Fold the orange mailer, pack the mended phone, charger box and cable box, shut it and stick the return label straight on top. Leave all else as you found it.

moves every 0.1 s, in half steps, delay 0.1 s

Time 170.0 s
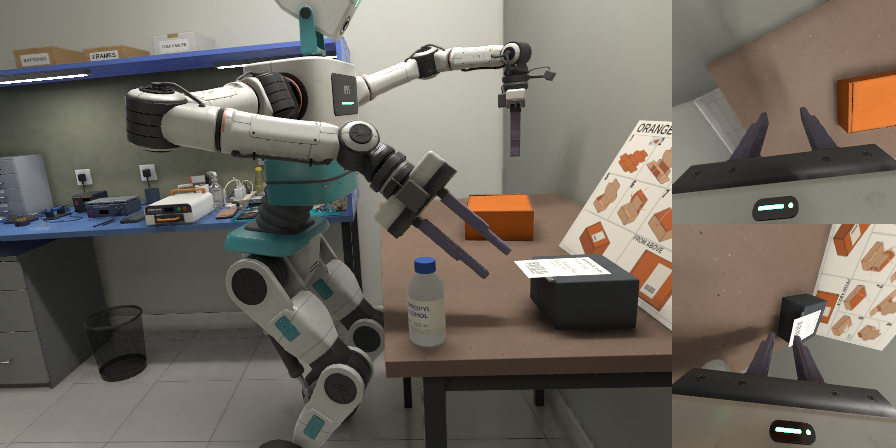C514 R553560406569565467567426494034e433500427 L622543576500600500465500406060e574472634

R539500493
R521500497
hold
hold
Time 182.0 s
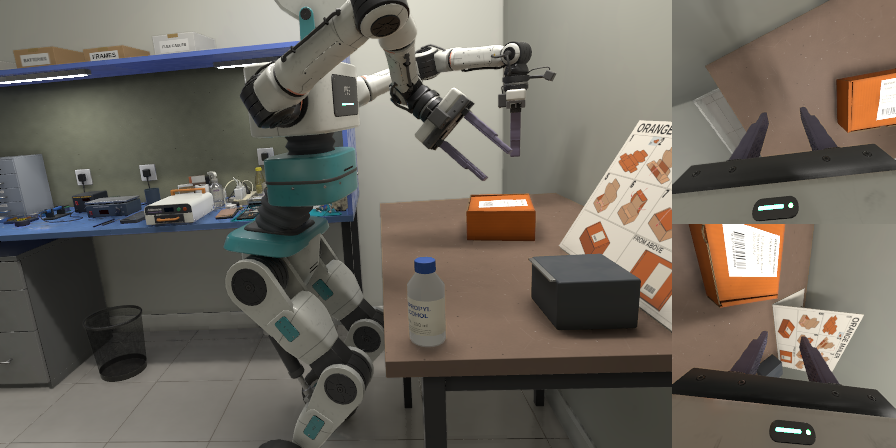C514 R579537487560565452563426478060e519462454 L622543576500600500465500406060e574472634

hold
hold
hold
hold
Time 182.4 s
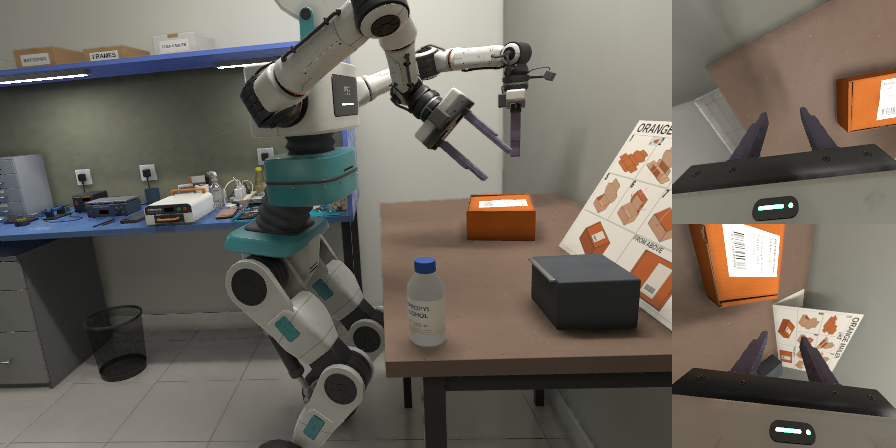C514 R580537487560565452563426478060e519462454 L622543576500600500465500406060e574472634

hold
hold
hold
hold
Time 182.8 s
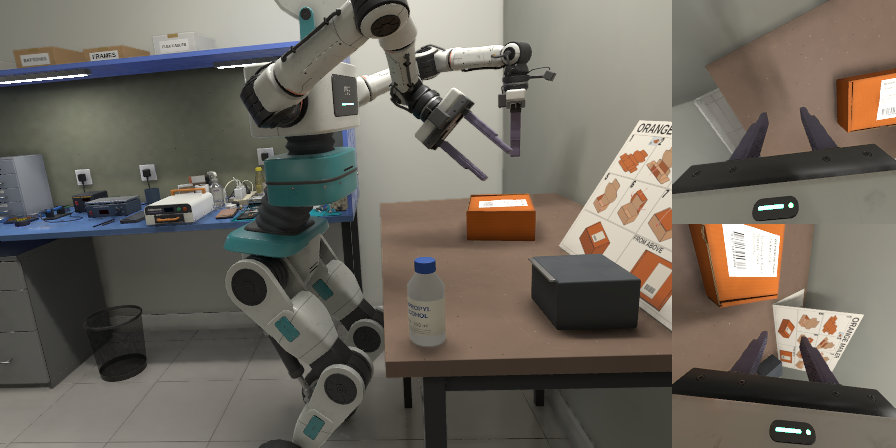C514 R580537487560565452563426478060e519462454 L622543576500600500465500406060e574472634

done
